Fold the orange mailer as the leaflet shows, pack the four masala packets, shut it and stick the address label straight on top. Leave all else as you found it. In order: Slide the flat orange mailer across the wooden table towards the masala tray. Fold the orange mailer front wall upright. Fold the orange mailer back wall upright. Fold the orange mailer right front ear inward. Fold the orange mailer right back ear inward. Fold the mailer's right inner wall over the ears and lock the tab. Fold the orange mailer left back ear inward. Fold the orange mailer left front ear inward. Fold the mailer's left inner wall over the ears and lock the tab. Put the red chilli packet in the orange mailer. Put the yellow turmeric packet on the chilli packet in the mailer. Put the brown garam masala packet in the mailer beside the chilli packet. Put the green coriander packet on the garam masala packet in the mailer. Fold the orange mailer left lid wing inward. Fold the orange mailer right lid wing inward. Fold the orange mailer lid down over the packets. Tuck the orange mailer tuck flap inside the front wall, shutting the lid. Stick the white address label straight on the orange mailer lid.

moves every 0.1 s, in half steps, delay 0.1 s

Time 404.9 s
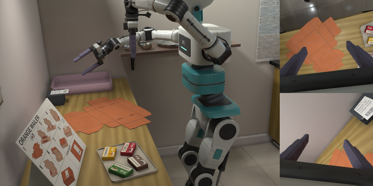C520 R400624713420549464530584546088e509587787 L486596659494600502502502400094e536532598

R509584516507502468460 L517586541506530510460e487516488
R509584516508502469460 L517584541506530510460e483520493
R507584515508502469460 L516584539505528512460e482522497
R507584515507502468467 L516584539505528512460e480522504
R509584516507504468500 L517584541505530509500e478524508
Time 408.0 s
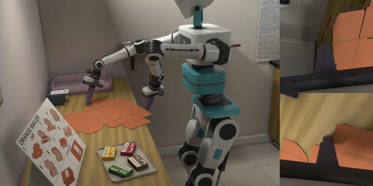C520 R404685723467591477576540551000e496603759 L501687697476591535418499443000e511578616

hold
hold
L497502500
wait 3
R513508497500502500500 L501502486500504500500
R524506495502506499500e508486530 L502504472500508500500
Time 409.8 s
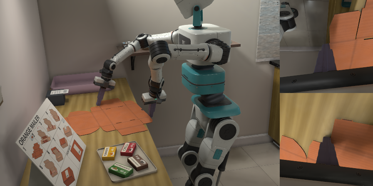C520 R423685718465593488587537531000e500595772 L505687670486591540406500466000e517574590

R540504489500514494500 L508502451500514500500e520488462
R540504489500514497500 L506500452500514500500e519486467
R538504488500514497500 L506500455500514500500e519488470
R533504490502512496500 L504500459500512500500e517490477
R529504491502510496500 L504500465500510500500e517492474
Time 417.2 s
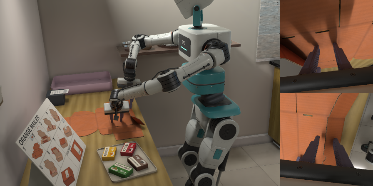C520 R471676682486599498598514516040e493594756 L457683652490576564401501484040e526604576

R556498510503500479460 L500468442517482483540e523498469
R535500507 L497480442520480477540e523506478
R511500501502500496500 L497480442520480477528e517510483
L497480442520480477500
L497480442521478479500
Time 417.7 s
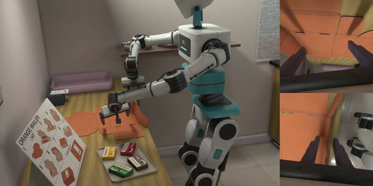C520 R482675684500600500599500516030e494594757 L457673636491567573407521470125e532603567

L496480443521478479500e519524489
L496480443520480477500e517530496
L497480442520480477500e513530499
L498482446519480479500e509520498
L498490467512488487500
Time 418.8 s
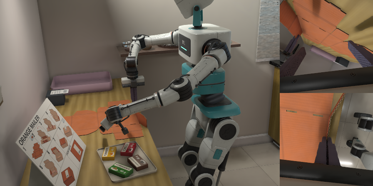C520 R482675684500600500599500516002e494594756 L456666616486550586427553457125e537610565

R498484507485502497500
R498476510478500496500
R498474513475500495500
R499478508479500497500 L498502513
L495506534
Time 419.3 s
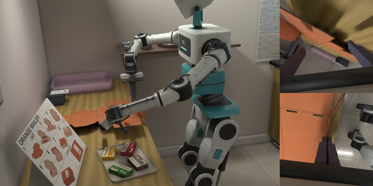C520 R482669686503598482599500516002e499594770 L456666616486550586427553457125e537610565

L494508551
R499500498499500498500 L492508555
L490508556
L490508559
L490510562
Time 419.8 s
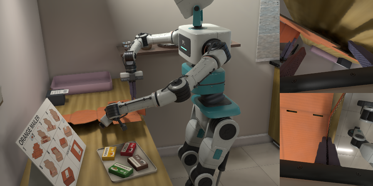C520 R482669686503598481599500516002e499594771 L454668632487550586427553458125e535613569

L490510562e487502519
L491510560
L490508559
R502508496506498500500 L492512546497504505485
R503518492515498503500 L497518515492512518500
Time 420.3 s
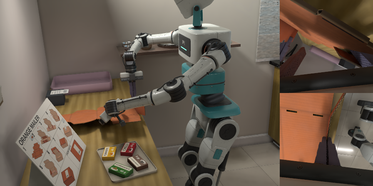C520 R482670686503598483599499515002e499594770 L451671647487551585425552458125e530615575

R504526489522498504500e474492440 L499522493488516526500
R504528489524498503500 L501522486487518527500
R501520492518498503500 L501522489485520526460
R502508496508496501500 L499522490485520526469
L498520491487520527500
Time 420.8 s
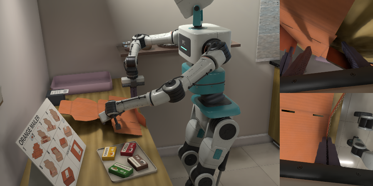C520 R482675684501600500599500515002e494593757 L451677644488557581409526467079e530616576

R500502500 L496518490487520527500
R500502500500498500500 L495518488485522526500
L493520485484522527500e494492505
L492520488486516523460e496494501
L493516492e500498497
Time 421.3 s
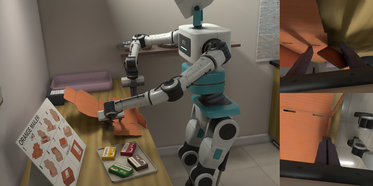C520 R482675684500600500599500515002e494594757 L450681641489563577401503483058e528615579

L500512500495502507460
L500504503498500504490
L495502497498498504490
L495502497500498503490
L495502497500498503490
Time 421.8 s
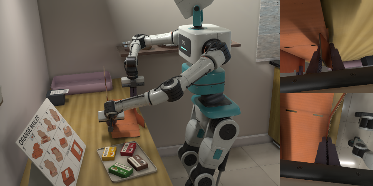C520 R481675684499600500599501514002e494594757 L451682642489564576401501485021e528615578

L496500498498498501490
L495498497498498501490
L495500497500498503490
L495500497500498503490
hold
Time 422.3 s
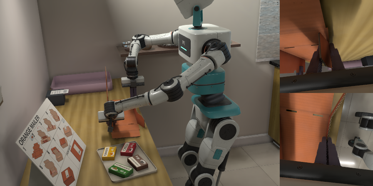C520 R481675684499600500599501514002e494594757 L451682642489564576401501485020e528615578

hold
L500500500500500500500
hold
hold
hold
L500500500500500500500
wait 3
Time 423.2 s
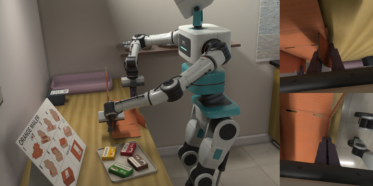C520 R482675684500600500599500514002e494594757 L451682642490564576401501486020e528615579

hold
L498500501500500500510
L498500501500500500508
hold
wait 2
L503500503500500500500
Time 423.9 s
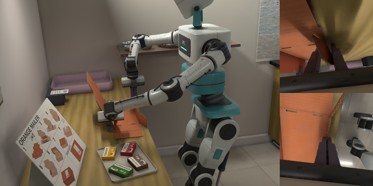C520 R482675684501600500599499516002e494594757 L451682641490564576401501486028e528615579

L500498506500498500500
L498494510498498501500
L498494513500498503472
L498498510
L497502505
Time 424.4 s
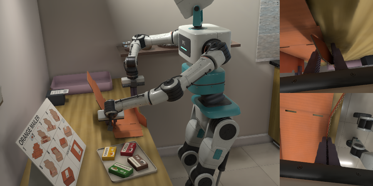C520 R482675684501600500599499516002e494594757 L450681642487564575401499484026e529615578

hold
hold
hold
hold
hold
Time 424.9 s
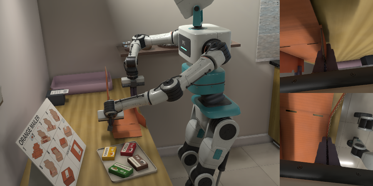C520 R482675684500600500599500515002e494594757 L450682643488564576401500485002e528615579

R500502497500498500528
hold
hold
hold
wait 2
R502502517494500500540
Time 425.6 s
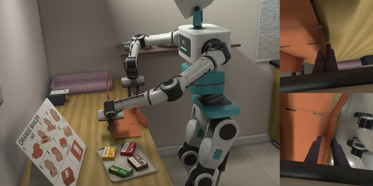C520 R482675684500600500599500516030e494594756 L450682643488564576401500485002e528615579

R505506543483500502540
R506510559476502503523
R503510561474504504500
R494510551473508502500
R487510540473514500500
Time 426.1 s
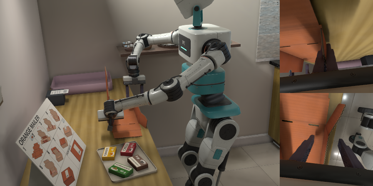C520 R483677696498598482599505513072e506596782 L450682643488564576401500485002e528615579

R479510534473518500500
R475510532474518501500
R469508540482514500500
R460504551492508499500
R449500542495504504461
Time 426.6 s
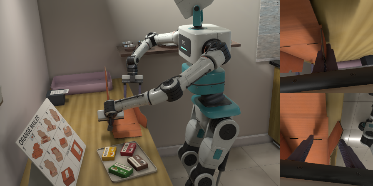C520 R476680707494592462600506498075e519598795 L450682643488564576401500485002e528615579

R441500517496504511500
R443500486499502514500e481500485
R454498453499502514500e464500468
R472498431
R491496413497502503500
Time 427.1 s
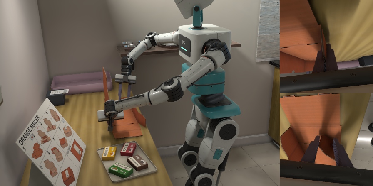C520 R463680706485591461599514496039e513598790 L448682640485565574402499482002e529615577

R512500410496502495500 L511502525503506497500
R533506434501500486500 L501500504
R543504452503498482500
R545502466503496482500
R534502481502498487500
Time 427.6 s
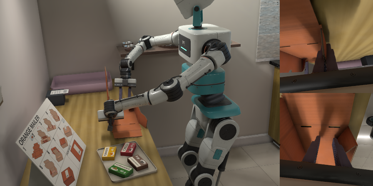C520 R468680688494592461600506497036e505600779 L450682643489564576401500485002e528615579

R516500491500500494500
R492496499497498505464
R463486506491494521500
R444482514488494529500
R439480524487494530500
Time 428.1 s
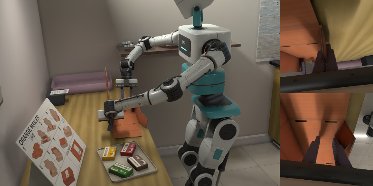C520 R467678687491591458599510501036e507601781 L450682643489564576401501485002e528615579

R436482539487494530500e532490543
R438486557485496526500
R448492571486496515500
R465500581486494502500
R471504586485492495500
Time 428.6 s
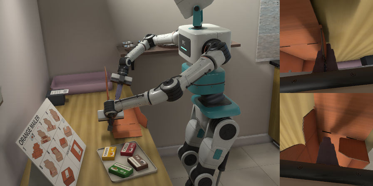C520 R452675701476581446595530503000e517600793 L450682643488564576401500485002e528615579

R474506586488490492500
R463506567491490492500
R442506534493494495500
R429508504
R425508483e446514438
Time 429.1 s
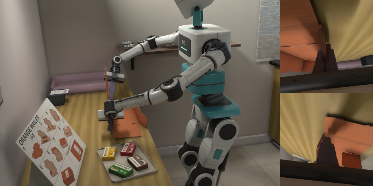C520 R442676718484576438597525506000e517604792 L450681643488564576401500485002e528615579

R443506459e452508441
R479506430e466504458
R511506430e490502485
R533504453503504503500e506492513
R550506488505510503500
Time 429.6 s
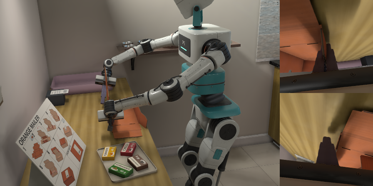C520 R432678705485577438597525507000e507606779 L450682643488564576401501484002e528615579

R562506520508516506500
R568508520509520508500
R565510496509522508500
R556510467509522508500
R542506445508522506500
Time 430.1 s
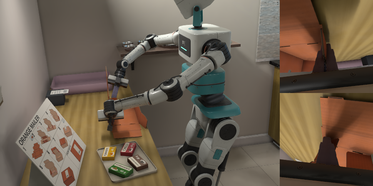C520 R449680704469580449594532492000e516599792 L450682643489564576401500486002e528615579

R522500431507520508500
R498498428504516507500
R476498433501510504500
R465500448
R468500467
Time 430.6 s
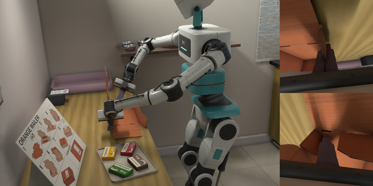C520 R451680686458580457591537481000e507605780 L450681643488564576401500484002e528615579

R483498486
R506492500
R539480511499500498500
R557470520502500493500e518478532
R547462520501500483500e508460525
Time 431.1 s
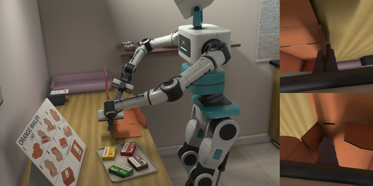C520 R453678685459580457591536481000e508603782 L450682643488564576401500484002e528615579

R530458519502500475500e499458511
R519456518504500468500
R514454519505502466500
R514454517505502466500
R513460512502500472500
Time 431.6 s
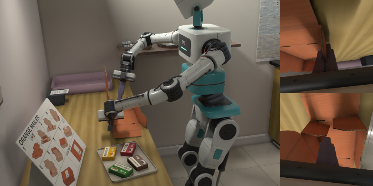C520 R460666690480590460597512480000e507593783 L450682643488564576401500484002e528615579

R508478506500498484500
hold
hold
hold
hold
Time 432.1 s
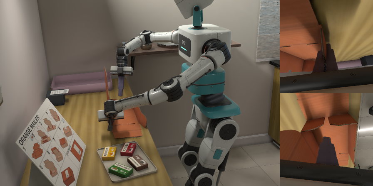C520 R462661692490591460598503481000e506592783 L450682643488564576401500484002e528615579

R491500523498512491500
R483500544497524481500
R479498552496528480500
R479498552496528480500
R479500552496530480500e514496517
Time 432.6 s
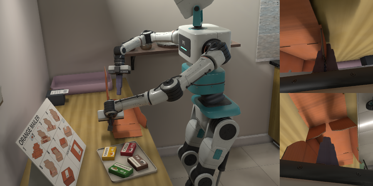C520 R458661701494591459593490465000e509593786 L450682643488564576401500484002e528615579

R479500552496530480500e513496515
R481498551496528480500e510498512
R481498551496526480500e508500509
R481498551496528480500e505500506
R481500551496528480500e504500505
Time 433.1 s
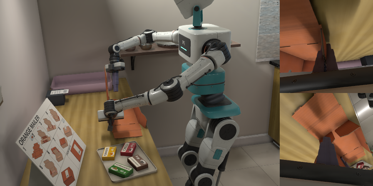C520 R452661715501590456576471442000e512592790 L450682643488564576401500484002e528615579

R479500552496528480500
R479500552496528480500
R482506550496528480500
R485516550496528480500 L500498500
R488526547496528480500 L500482500
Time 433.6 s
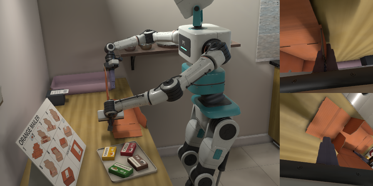C520 R447662730506587451550455426000e513594790 L450682643488564576401500484002e528615579

R490534546496528480500 L500462500
R493544543496526480500 L498452501
R493552535497526481500 L500454500
R498566513497522484500 L500454500
R502570490498518489500e490528482 L500456500
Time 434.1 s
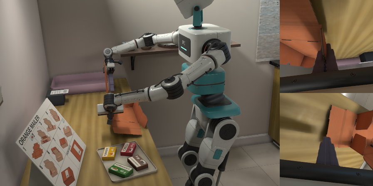C520 R445674741509583445521444419000e511601787 L450671643488565575401500484002e529610574

R505548466499510493500e494512487 L500474500
R506516458e495502494 L500494500
R503500470 L501520502
R501496486 L501540502e496514511
R503478479 L498550501
